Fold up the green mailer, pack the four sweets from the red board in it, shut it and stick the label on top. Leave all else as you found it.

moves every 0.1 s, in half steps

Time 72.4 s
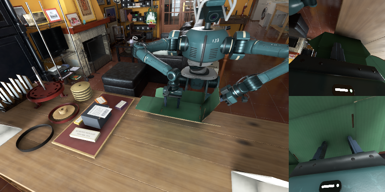C536 R532649420497600493405500532066e486575478 L586635406435572523467500406000e689572417

L438510501493500482500
L444510504494500484500
L454510506497500488500
L480500502497500492500
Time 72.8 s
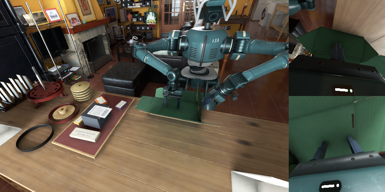C536 R532649420497600493405500532066e486575478 L574637407444581519467500406000e674566412

L510486493498500495500
L545466482499500493500
L568446473498502490500e553468523
L571424472490510487500e549456528
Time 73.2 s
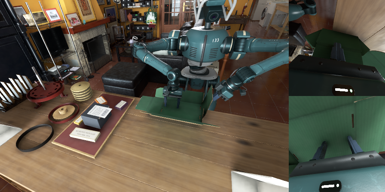C536 R532649420497600493405500532066e486575478 L584628403449584518466499406000e679562415

L558410477484520486500e532452527
L526400490475540487500
R500522504503496499474 L496402498469556486540
R495486507503498499500 L473432508469566486540
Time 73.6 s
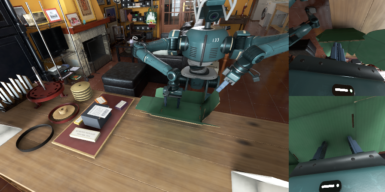C536 R532648420497600493405499531059e486575478 L588607402462592514439487422005e680552419

R489442510 L461466509471568485540
R484398506498500499500 L455492513472570483540e420476489
R484384512499506497460 L454502515472568483540e418478493
R479392528501526492460 L452506514472568483539e419484495
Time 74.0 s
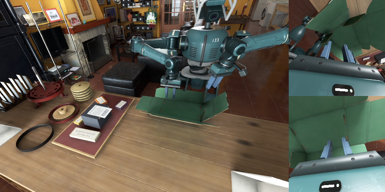C536 R529631422498600493406500533031e483568483 L580605404478597510410484458036e664547417

R474412543505550483500 L451508511472570483500e420490498
R474448560509570475500 L449514512472570483500e419492501
R474482569510584472500 L446526513474568484500e420498504
R475500572511590470500 L444556513478558486500
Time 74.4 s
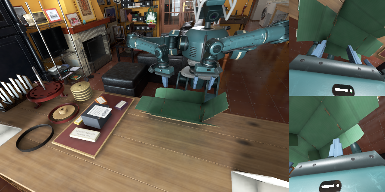C536 R523619436514599495438512577000e476565498 L568609407494600496401494515066e647545417

R476504570512592468500 L447588512481548489500
R474504569510592467500 L457612509487530494500
R475502568510592467500 L466622507
R476502566509588469500 L478614506e460554491
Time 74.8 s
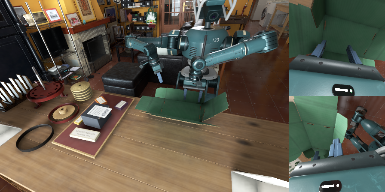C536 R519620449530595488494515599000e470572522 L560630409497599490406500533066e633554416

R477502558509578474500 L485600504e467546494
R485502535507550484500 L492578503e477536497
R494500513 L497562501
L499546497
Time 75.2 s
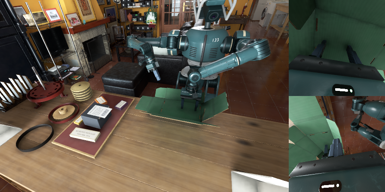C536 R516620457536591479533509594000e470576538 L558648409497599490406500533066e628563415

L500536500
L499526502
hold
hold
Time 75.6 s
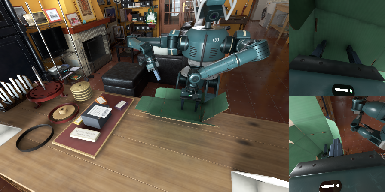C536 R516620457536591479533509594000e470576538 L558649409497599489405500533066e628564415

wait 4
R495502496
hold
hold
hold
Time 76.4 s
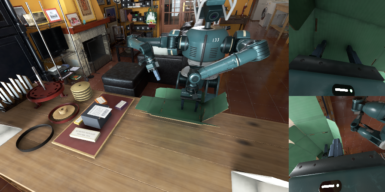C536 R516620457535591479532509594000e470576538 L558649409497599489405500533066e628564415

R494534524506500492500
R491568546509500484500
R501586542509502484500
R513584515506502487500
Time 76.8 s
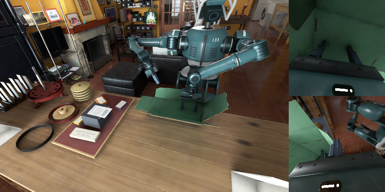C536 R516633464543589483534501594000e471580544 L558649409497599489405500533066e628564415

R510570478500500480500
R495548447492500473500
R482522431490500474500
R478502425492500479500e493494442 Le496514498
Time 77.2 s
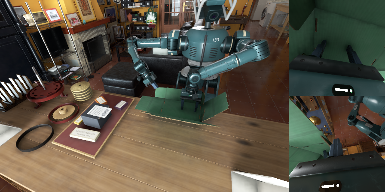C536 R515640454558579479533500594000e470581538 L558649409497599489405500533066e628564415

R490486423
R507482424500500496500
R530480430
R547482438
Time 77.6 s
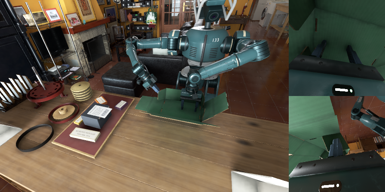C536 R518637440561576479533500594000e469579524 L558649409497599489405500533066e628564415

R558492451
R566504463
R571520483e507496455
R567528497e507496468
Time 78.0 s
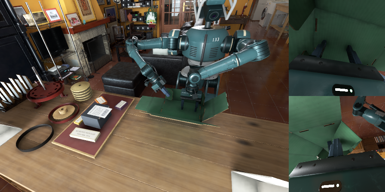C536 R531638434561577479533500594000e470578513 L558649409497599489405500533066e628564415

R553530508
R533524510
R517510501
R504498495
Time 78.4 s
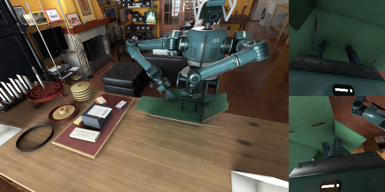C536 R538641435561577479533500594000e471578510 L558649409497599489405500533066e628565415

R482468492
R457442494
R436426502
R422428503
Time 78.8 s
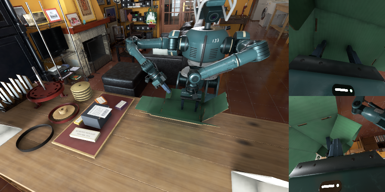C536 R529629435561576478533500594000e470576515 L558649409497599489405500533066e628565415

R401448483
R380474454e502492486
R373496431500500500500e507494455
R375508417497500501500e513500431
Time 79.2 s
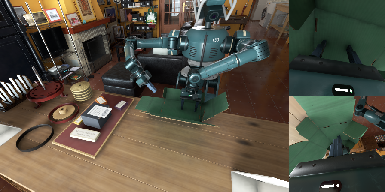C536 R508623428561576478533500594000e470574514 L558649409497599489405500533066e628564415

R389520405494500504500e521510413
R410526395489500506500e529518404
R434530392486500507500e539522397
R451532393484500506500e549526399
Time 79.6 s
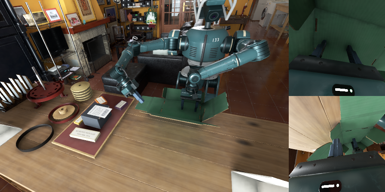C536 R488627409559576473533508594000e476578494 L558649409497599489405500533066e628564415

R477540403489502506500e556528402
R508554416497502501500
R534560447507500499500
R549560487514500497500
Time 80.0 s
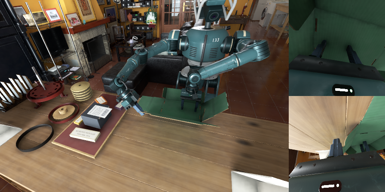C536 R489637393559576472533509594000e488584475 L558649409497599489405500533066e628564415

R545546526517502496500
R533532554513502495500
R527508564508502497500
R533486565
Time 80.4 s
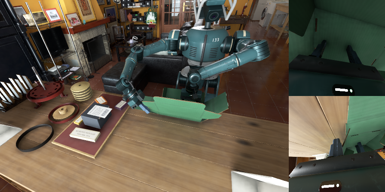C536 R496640401560576476534502594000e481584485 L558649409497599489405500533066e628564415

R546480555504504500500
R561478535503510499500
R572482516501518498500
R575486502501526498500e489476530
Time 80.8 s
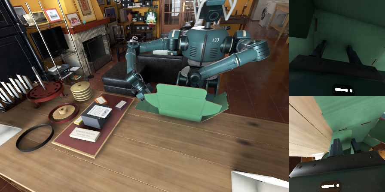C536 R509636410558577472544500590000e475579497 L558649409497599489405500533066e628564415

R574500486501532498500e498474510
R569514471501532498500
R558526462501528498500
R542532459500524500500
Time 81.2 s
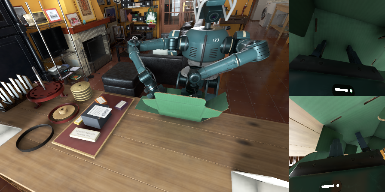C536 R522637405551577461560500580000e476575496 L558649409497599489405500533066e628564415

R525526467500516500500
R509514484
hold
hold
